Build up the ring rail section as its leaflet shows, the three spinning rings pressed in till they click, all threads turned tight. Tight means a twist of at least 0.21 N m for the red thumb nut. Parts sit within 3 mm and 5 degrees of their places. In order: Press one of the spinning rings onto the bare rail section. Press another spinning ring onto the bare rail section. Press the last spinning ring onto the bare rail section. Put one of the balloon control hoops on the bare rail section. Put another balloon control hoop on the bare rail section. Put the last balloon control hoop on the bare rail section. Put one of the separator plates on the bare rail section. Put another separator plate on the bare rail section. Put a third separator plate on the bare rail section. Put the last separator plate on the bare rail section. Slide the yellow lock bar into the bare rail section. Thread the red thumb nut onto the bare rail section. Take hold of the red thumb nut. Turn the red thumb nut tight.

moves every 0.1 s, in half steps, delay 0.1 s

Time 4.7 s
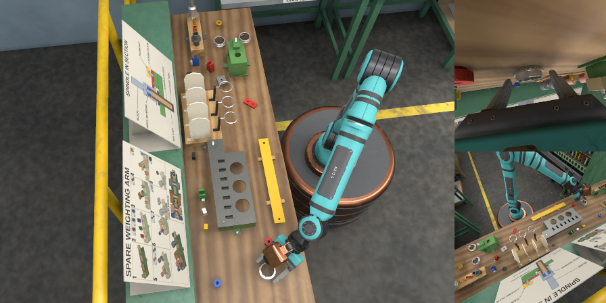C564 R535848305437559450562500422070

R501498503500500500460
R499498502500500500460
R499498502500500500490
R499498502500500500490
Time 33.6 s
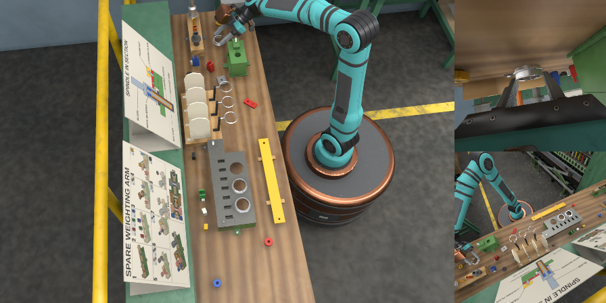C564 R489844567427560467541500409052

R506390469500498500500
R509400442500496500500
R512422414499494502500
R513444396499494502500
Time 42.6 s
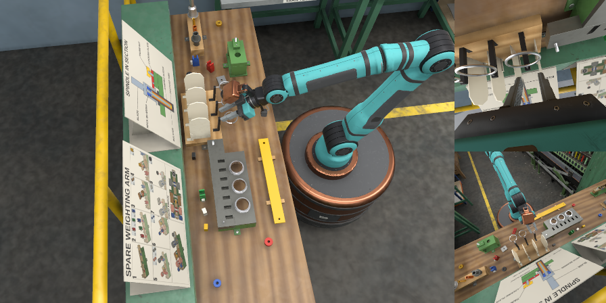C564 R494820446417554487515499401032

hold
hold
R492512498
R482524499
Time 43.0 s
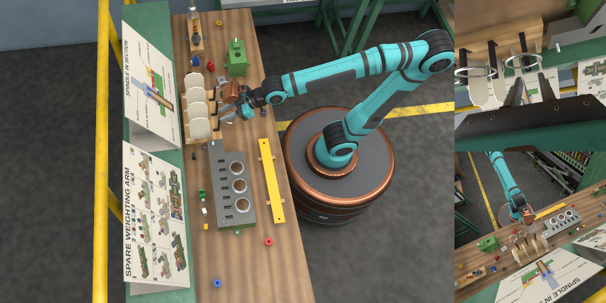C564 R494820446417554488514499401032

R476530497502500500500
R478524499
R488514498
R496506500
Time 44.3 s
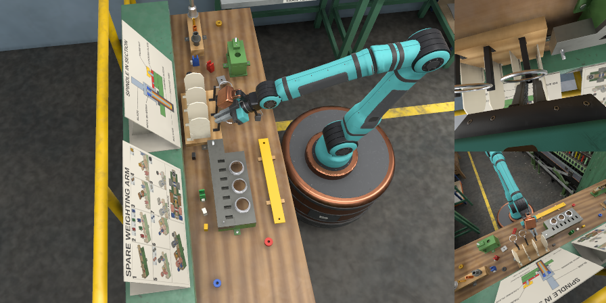C564 R489826445417554488514501401011

hold
R502482500
R502464500
R504440498
R510430492
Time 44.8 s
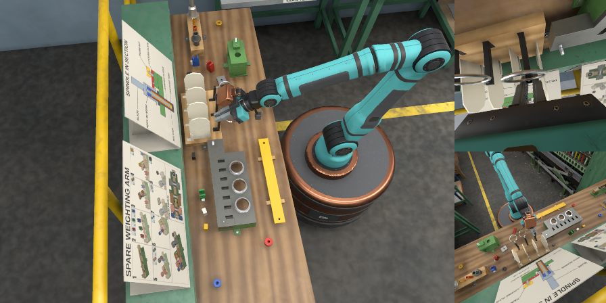C564 R489822445417554488514500401011

R523430471
R540440449
R554452428500500500500
R561462416500500498500
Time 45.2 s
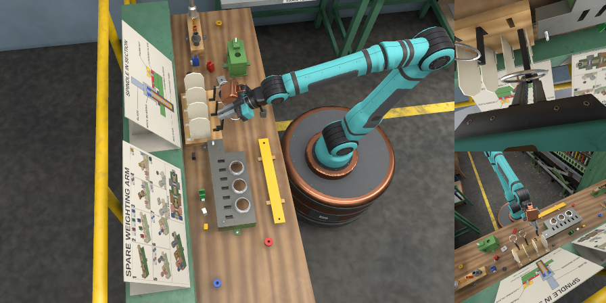C564 R494810439417554488514501401011

R563466406
R562468398
R558472392498500498500
R552476388
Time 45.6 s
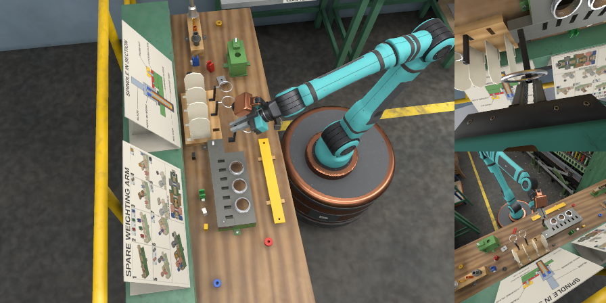C564 R506803421417555489514501401011

R533486383500500496500
R517494377500498496500
R496500376
R483500377
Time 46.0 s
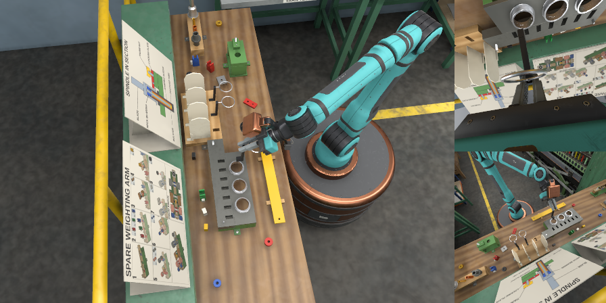C564 R511801398418556489513500401011

R471500379500500498500
R466500381500500496500
R462500385
R462502393
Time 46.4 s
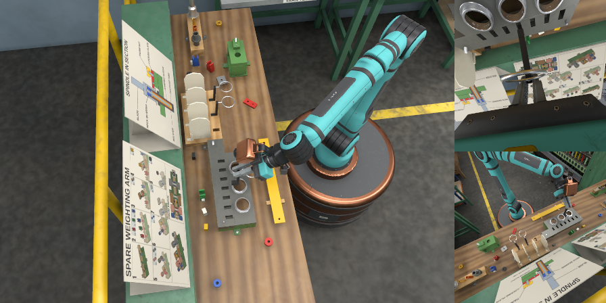C564 R506801375419558489513500401011

R471520417
R480538445
R491546474
R498544492
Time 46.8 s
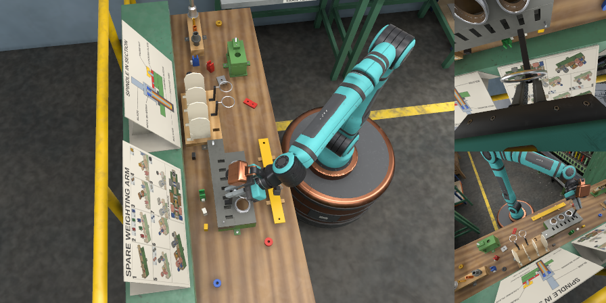C564 R500808360419558489513500401011

R500528500
R500512502500500498500
hold
hold
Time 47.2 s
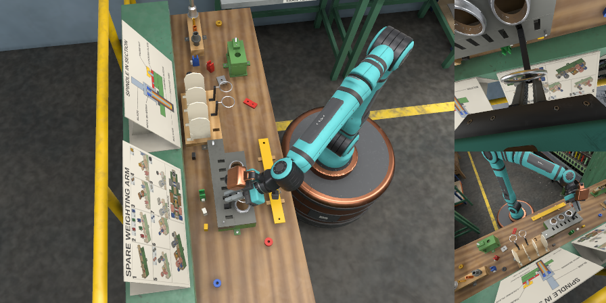C564 R500811360420558489514500401011

hold
R502500502
R502504504
R502508504
R502508504
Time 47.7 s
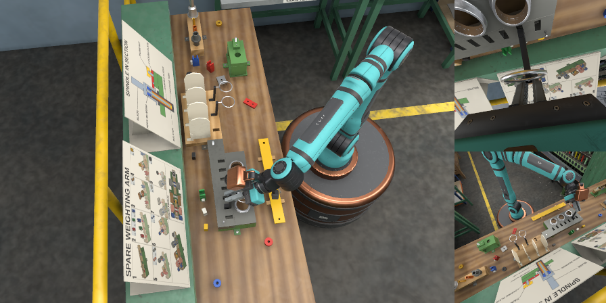C564 R500812360420558489514500401011

R502510502
R500510502
R500510502
R502510502
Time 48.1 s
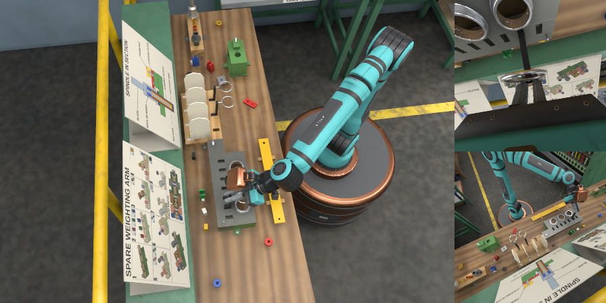C564 R500815360420558489514500401011

R502510502
R502512500
R500510500
R502508502
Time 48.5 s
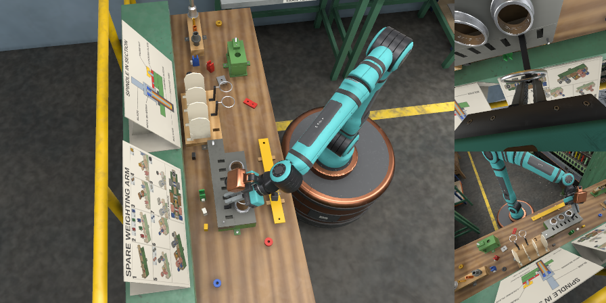C564 R500817360420559489513500401011

R502504502
hold
hold
hold
R500498502500500502521
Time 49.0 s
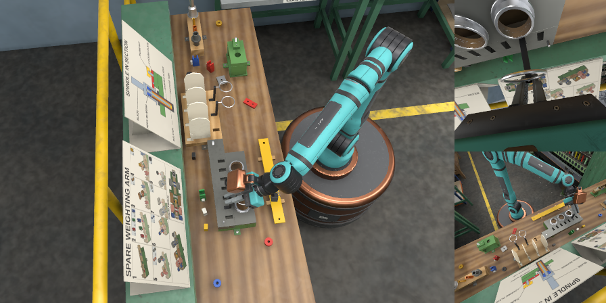C564 R500818360420558489514500401011

hold
hold
R502496502
hold
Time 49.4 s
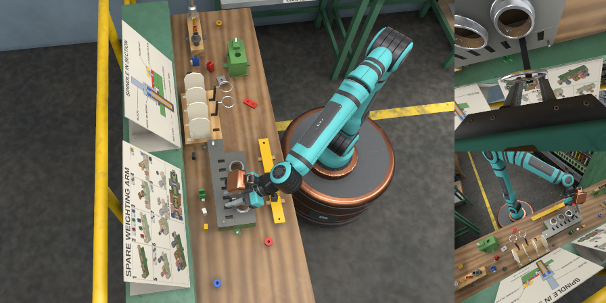C564 R500818360419558489514500401032

hold
hold
R506474504
R512450506
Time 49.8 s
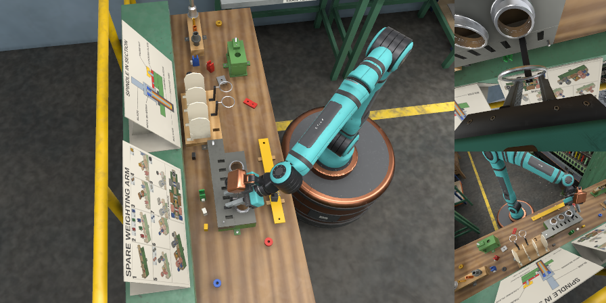C564 R500818360419558489514500401032

R517432519
R515434539
R507448574
R500464602
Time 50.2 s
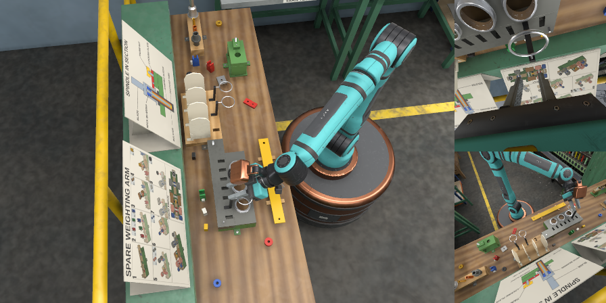C564 R502806367419558489514500401032

R496476618498500502500
R496480624
R496480626500500502500
R496482626500500502500
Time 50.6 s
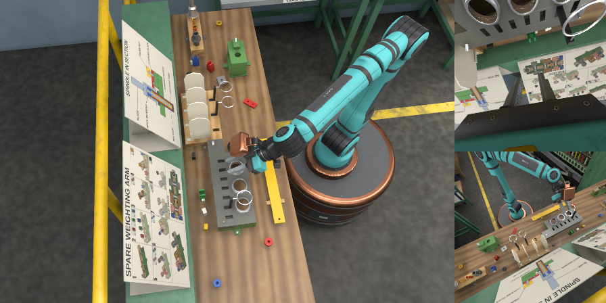C564 R501802387419557488514499401032

R496486626
R496490626500500502500
R496498628
R495504626500500504500
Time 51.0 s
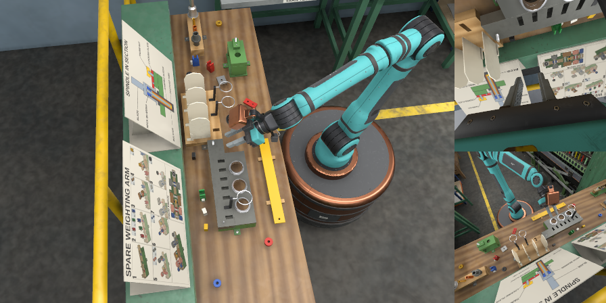C564 R500800411418556488515499401032

R497512624
R497518618
R497522610502502502500
R496522600
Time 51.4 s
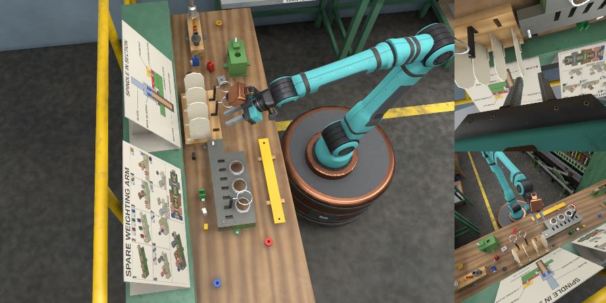C564 R499803434417555487515499401032

R498524592
R497524588500500502500
R496524584
R494526580
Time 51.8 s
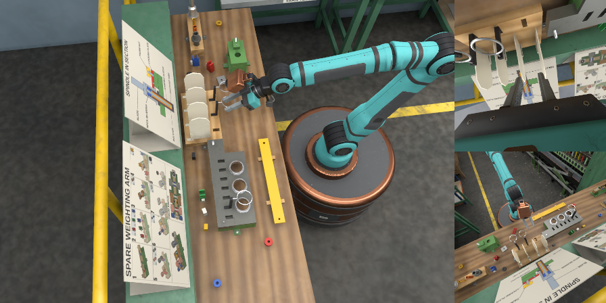C564 R498808451417554487515500401032

R486536570
R476546559
R469548537
R470538517
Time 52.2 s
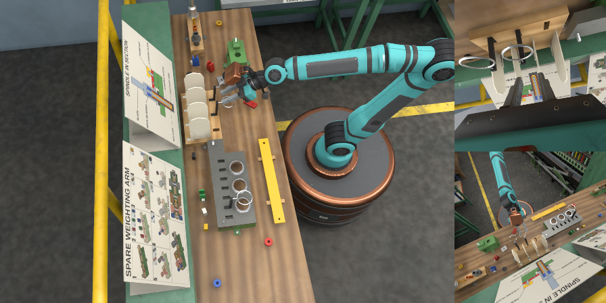C564 R494816464417554487515500401032

R482522502
hold
hold
hold
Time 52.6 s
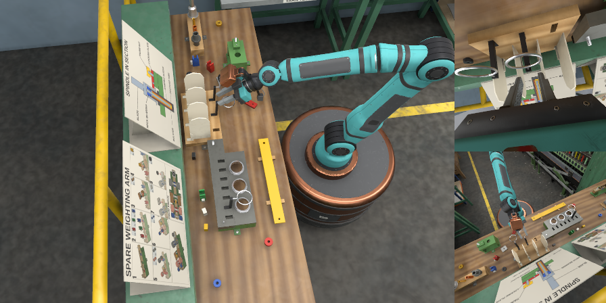C564 R492819465417554488515500401032

hold
R490512500500502502500
R478524499
R472530497
R478524497
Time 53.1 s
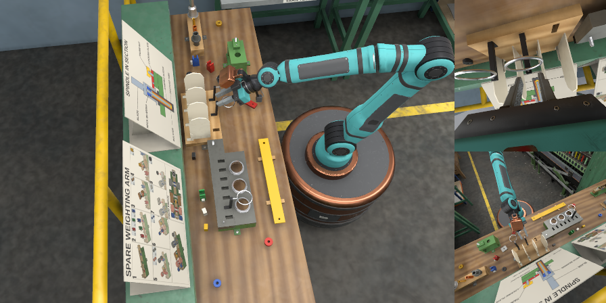C564 R489822465416553489514500401032

R488516498
hold
R502500500
hold
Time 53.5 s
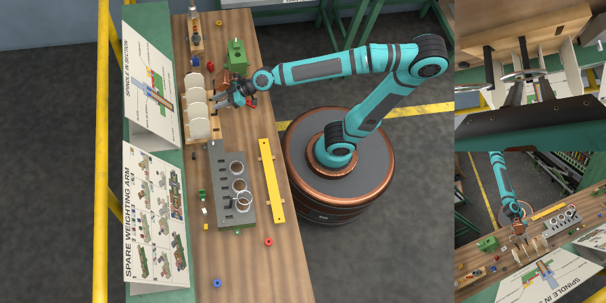C564 R486825464416553489514500401032

R502500500498500500468
hold
R502498502500500500500
R502498500
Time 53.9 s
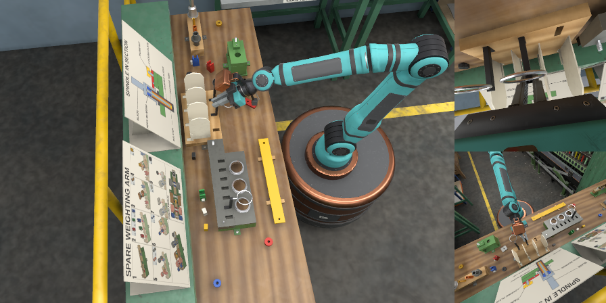C564 R486826464416553488514499401011

hold
hold
hold
R502484502
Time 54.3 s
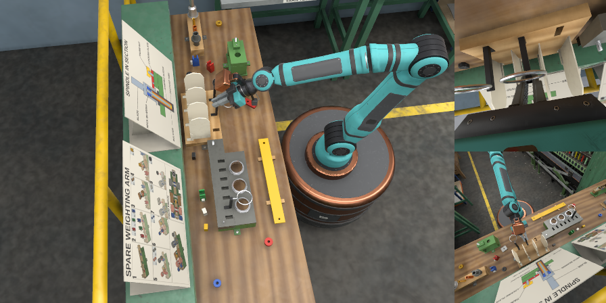C564 R486826464416553488514500401011

R502466502
R504444500
R508430494
R519426475
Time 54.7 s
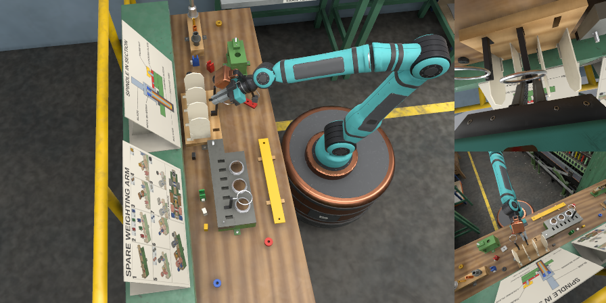C564 R487819464416553488514500401011

R532430457
R546442440500500500500
R551450432
R553456426500500498500
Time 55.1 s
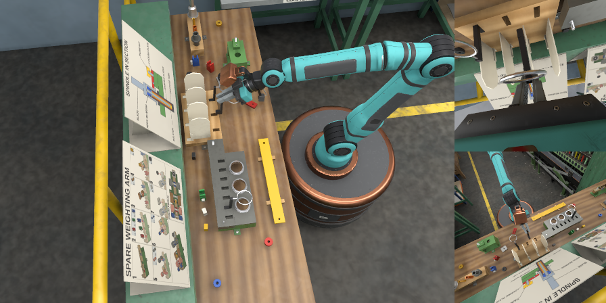C564 R493807455416553489513500401011

R551458424
R553460418
R550462412500500498500
R548466404
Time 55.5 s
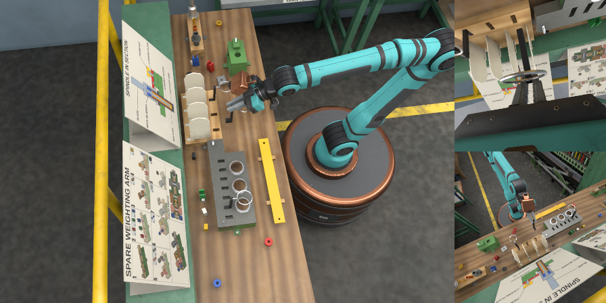C564 R502799440417554489513500401011

R539472396498498496500
R523486389
R505500384
R487510380500500498500
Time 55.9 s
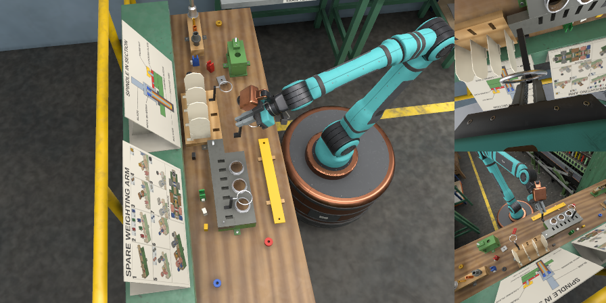C564 R509795420418555489513500401011

R477514383
R469516385500500498500
R467516387500498498500
R465518391500498498500
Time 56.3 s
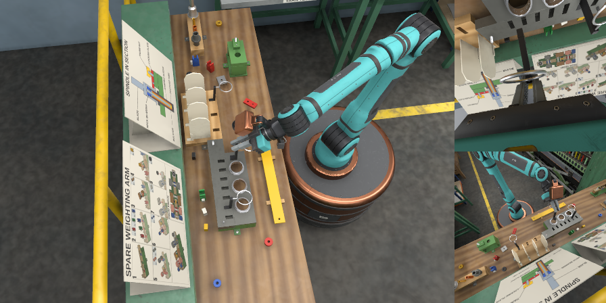C564 R504798398418557489513500401011

R464522401
R471536425500500498500
R480550449
R493550476
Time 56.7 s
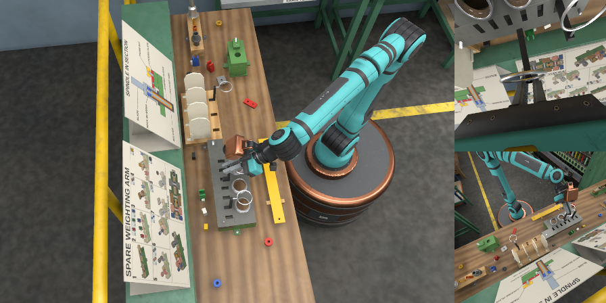C564 R498804381419558490513501401011

R498544492
R502526502
hold
hold
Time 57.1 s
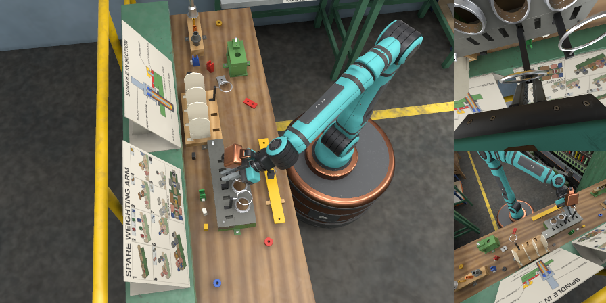C564 R497811378419558489513500401011

hold
R502500502
R502506502498500500500
R502510500
R502510500
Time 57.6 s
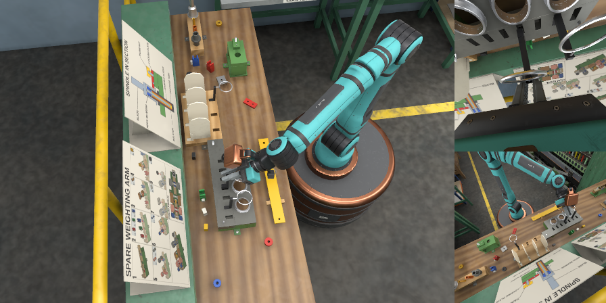C564 R497812378419558489513500401011

R502510502
R502510502
R502510502
R500510500
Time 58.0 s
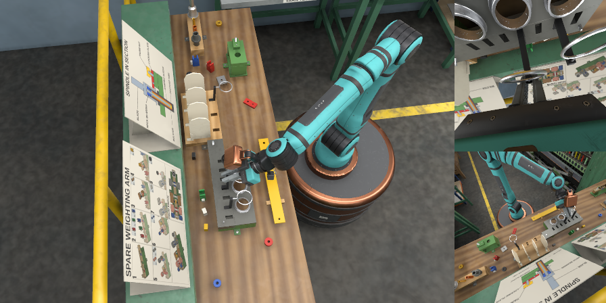C564 R497815378419558489513499401011

R500510500
R502512502
R502510502
R502508502
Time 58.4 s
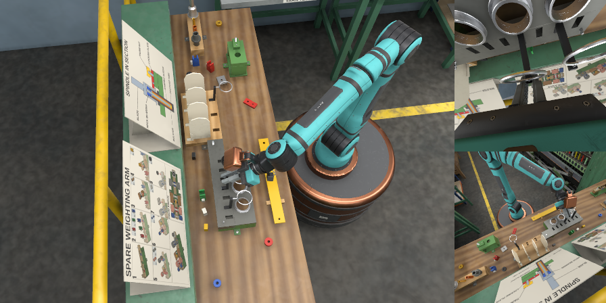C564 R497817378419558489513499401011

R502506502
R502504502
hold
hold
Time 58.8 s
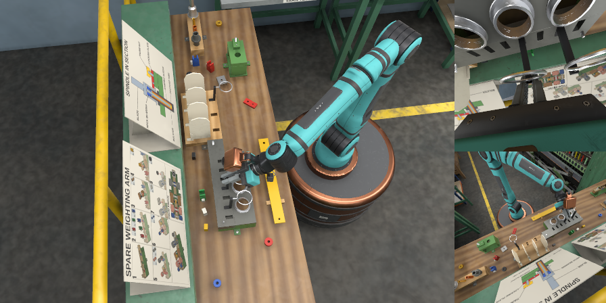C564 R497818378419558489513499401011

R502498502500500500500
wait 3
R500498500500500500521
hold
hold
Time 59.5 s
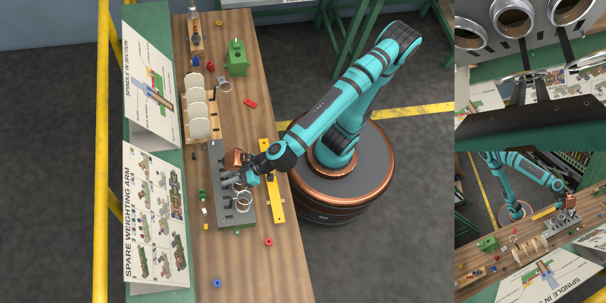C564 R497818378419557489513499401029

R502500502
hold
hold
hold
